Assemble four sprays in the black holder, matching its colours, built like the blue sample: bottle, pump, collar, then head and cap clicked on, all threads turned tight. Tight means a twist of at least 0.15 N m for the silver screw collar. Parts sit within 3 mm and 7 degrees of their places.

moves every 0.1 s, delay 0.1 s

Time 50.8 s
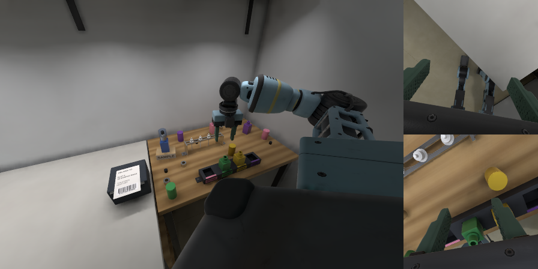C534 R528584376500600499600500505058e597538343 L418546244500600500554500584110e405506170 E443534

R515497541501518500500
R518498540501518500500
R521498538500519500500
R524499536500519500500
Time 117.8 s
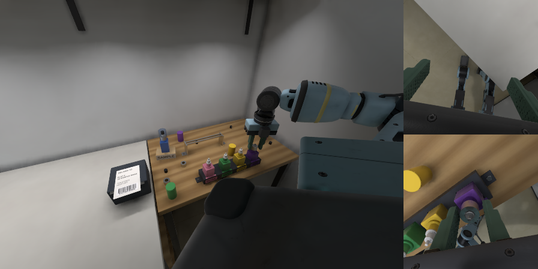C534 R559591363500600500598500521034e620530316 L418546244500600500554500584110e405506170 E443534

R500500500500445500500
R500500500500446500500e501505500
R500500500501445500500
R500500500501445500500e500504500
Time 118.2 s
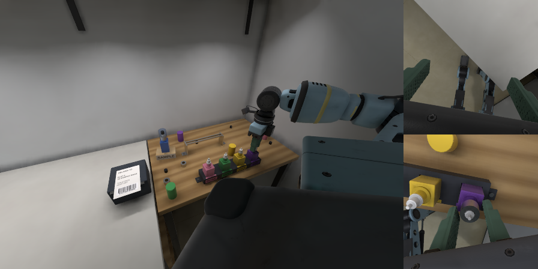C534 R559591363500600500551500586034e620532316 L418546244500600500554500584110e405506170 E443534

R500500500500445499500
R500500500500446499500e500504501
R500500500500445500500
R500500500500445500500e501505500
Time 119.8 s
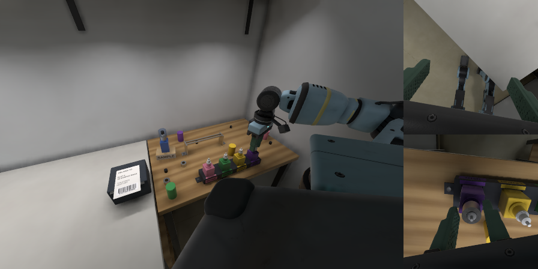C534 R559591363500600500426500432034e621536317 L418546244500600500554500584110e405506170 E443534

R500500500500500500466
hold
hold
hold
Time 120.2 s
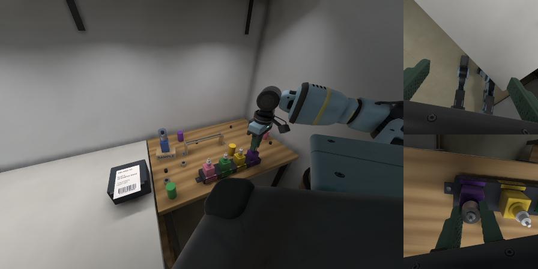C534 R559591363500600500427500432024e621536317 L418546244500600500554500584110e405506170 E443534

R500500500500513500500e499503501
R500500500500534500500
R500500500500549500500e500498500
R500500500500554501500
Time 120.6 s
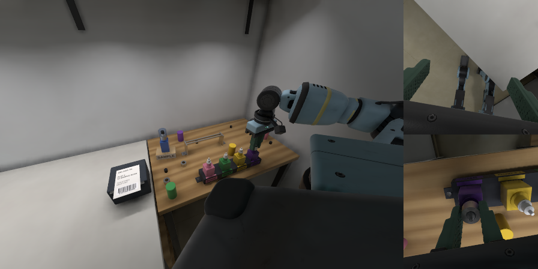C534 R559590363500600500405500469024e621535317 L418545244500600500554500584110e405506170 E443534

R500500500500555501500e500498499
R500500500500556500500
R500501501500555500500e500498500
R500501501500555500500
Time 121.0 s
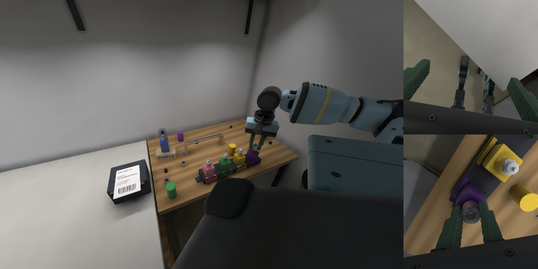C534 R559591363500600500413500549024e621534317 L418546244500600500554500584110e405506170 E443534

R500500500500555500500e500498500
R500501500500555500500
R501501500500555500500e500497499
R501501500500555501500
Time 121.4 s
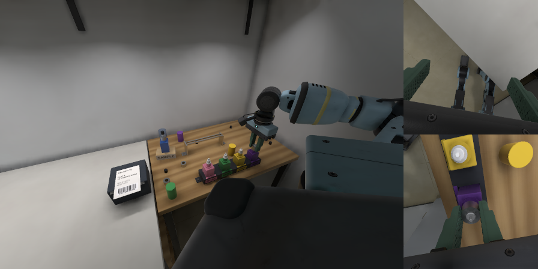C534 R559591363500600500477500597024e621533317 L418546244500600500553500584110e405506170 E443534

R501501500500555501500e500499499
R500501501499555500500
R500501501499555500500e500499501
R500501500500555500500
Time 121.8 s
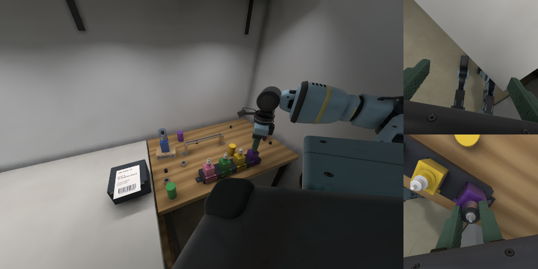C534 R559591364500600500555500583024e620532317 L418546244500600500554500584110e405506170 E443534

R501501500500555500500
R501501500500555500500e499497500
R501501500500555500500
R501501500500555500500e499498500
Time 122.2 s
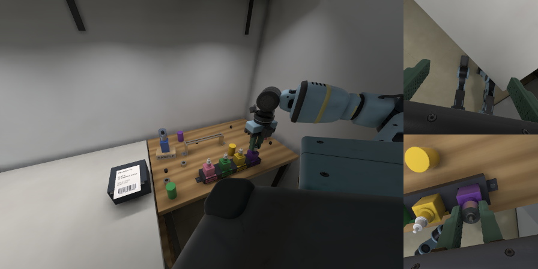C534 R559591363500600500599500516024e620530316 L418546244500600500554500584110e405506170 E443534

R501501500500555500500
R500501500500555500500e499498501
R500501500499555500500
R501501500499554500500
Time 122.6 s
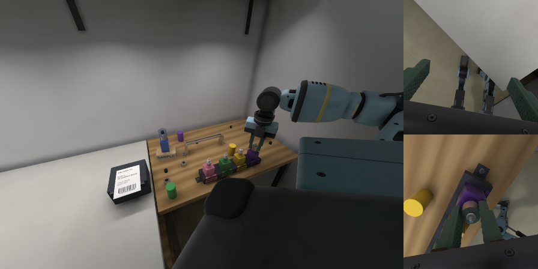C534 R559591364500600500579500439024e620529317 L418546244500600500554500584110e405506170 E443534

R501501500500555500500e498495500
R500500500500555499500
R500500500499556500500e499498501
R500500500500555500500
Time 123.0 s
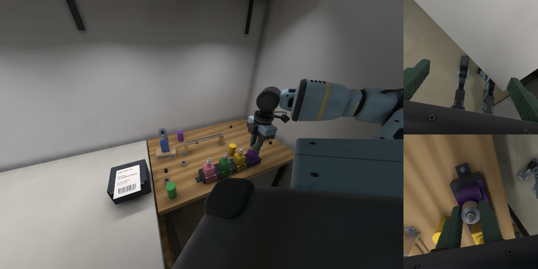C534 R559591364500600499509499400024e620527316 L418546244500600500554500584110e405506170 E443534

R500500500500543500500
R500500500500521500500
hold
hold
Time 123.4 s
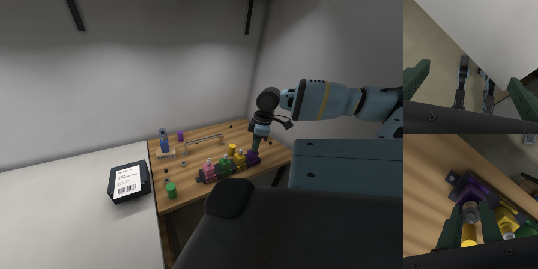C534 R559591364500600500470500405024e619525316 L418546244500600500554500584110e405506170 E443534

R500500500500500500510
hold
hold
hold
R500500500500496500500
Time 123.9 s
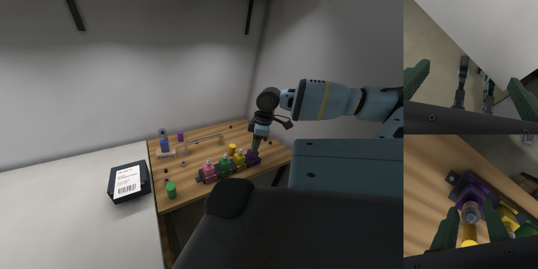C534 R559591364500600500470500405034e619525316 L418546244500600500554500584110e405506170 E443534

R500500500500477500500e501505500
R500500500500456500500
R500500500500447500500e502507500
R500500500500446500500
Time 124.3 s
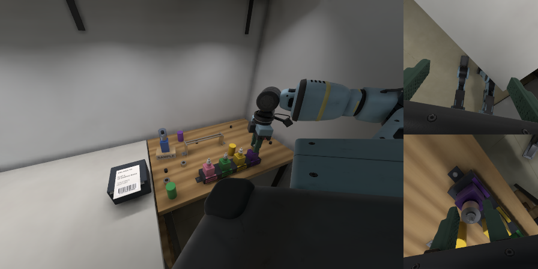C534 R559591363500600500513500401034e620527316 L418546244500600500554500584110e405506170 E443534

R500500500501445500500
R500500500501445500500e500503500
R500500500500445499500
R500500500500446499500e501506501
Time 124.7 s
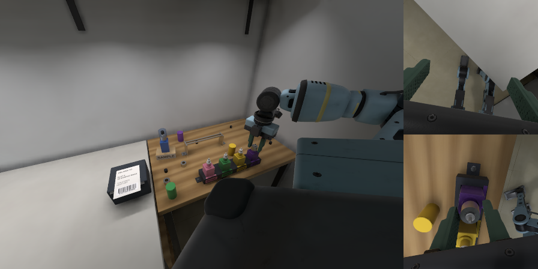C534 R559591363500600500581500442034e620528317 L418546244500600500554500584110e405506170 E443534

R500500500500445500500
R500500500500445500500e501505500
R500500500500445500500
R500500500500445500500e501504500
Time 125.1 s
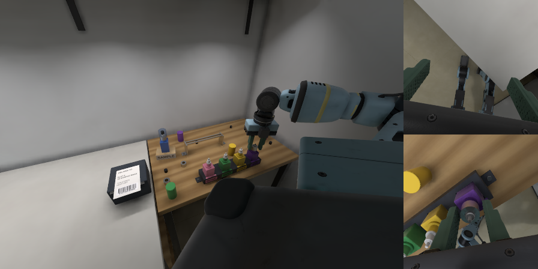C534 R559591363500600500598500520034e620530317 L418546244500600500554500584110e405506170 E443534

R500500500501445500500
R500500500501444500500e500504500
R501500500500445499500
R500500500500445499500e500504501
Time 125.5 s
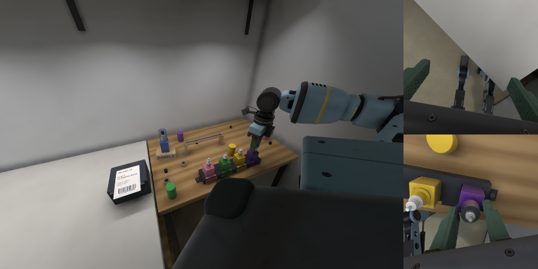C534 R559591363500600500551500586034e620532316 L418546244500600500554500584110e405506170 E443534

R500500500500446500500
R500501500500445500500e501504500
R500500500501445500500
R500500500501445500500e500504500
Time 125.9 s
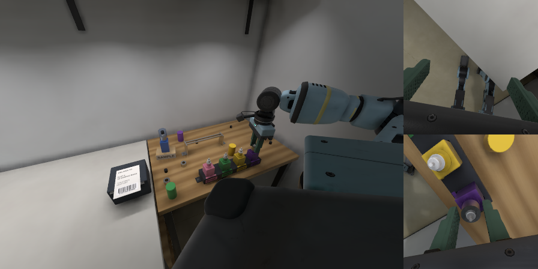C534 R559591363500600500472500596034e621533316 L418546244500600500554500584110e405506170 E443534

R500500500500445500500
R500500500500445500500e500505501
R500500500501445500500
R500500500501445500500
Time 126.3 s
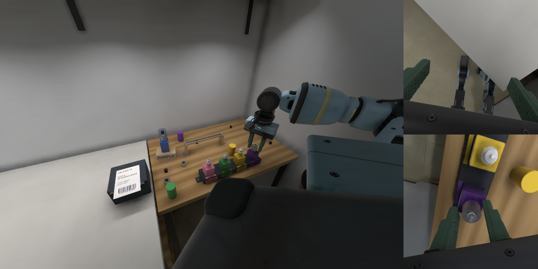C534 R559591363499600500411500545034e621535317 L418546244500600500554500584110e405506170 E443534

R500500500500445499500e500503501
R500500500500445499500
R500500500500445500500e501505500
R500500500500449500500
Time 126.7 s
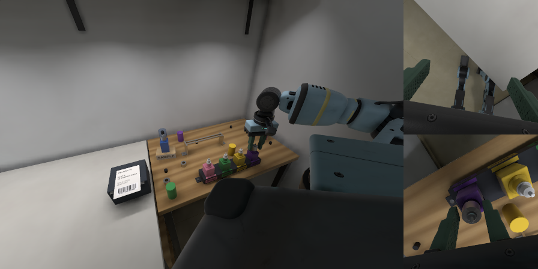C534 R559591363500600500406500465034e621536317 L418546244500600500554500584110e405506170 E443534

R500500500500468500500
R500500500500488500500
hold
R500500500500500500466
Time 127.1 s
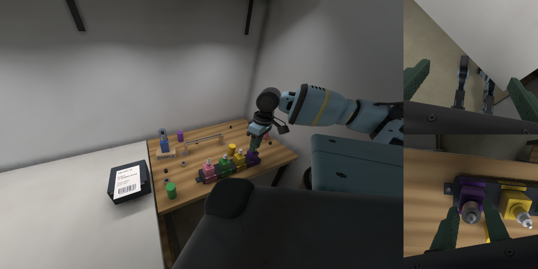C534 R559592363500600499427500432034e621536317 L418546244500600500554500584110e405506170 E443534

hold
hold
hold
R500500500500504500500
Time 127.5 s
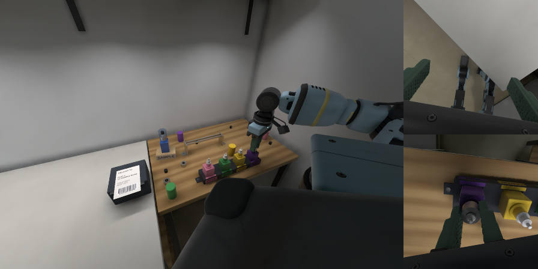C534 R559592363500600499427500432024e621536317 L418546244500600500554500584110e405506170 E443534

R500500500500523500500
R500500500500544500500e501501499
R500500500500553500500
R500500501500555500500
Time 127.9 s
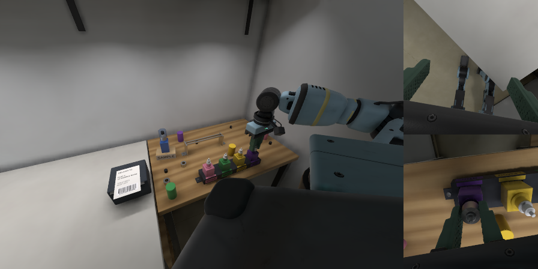C534 R559591363500600500405500470024e621536317 L418546244500600500554500584110e405506170 E443534

R500501501500555500500e501498499
R500501501500555500500
R500501500500555500500
R501501500500555500500e500498499
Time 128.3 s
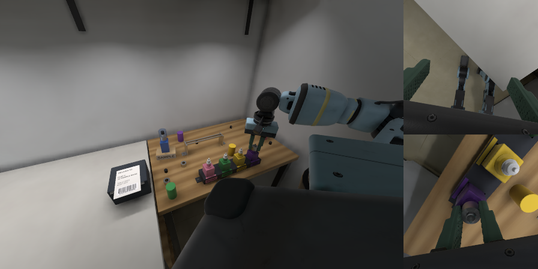C534 R559592364500600500413500549024e621534317 L418546244500600500554500584110e405506170 E443534

R501501500500555500500
R501501500500555500500e499498500
R501501500500555500500
R501501501500555500500e500498500
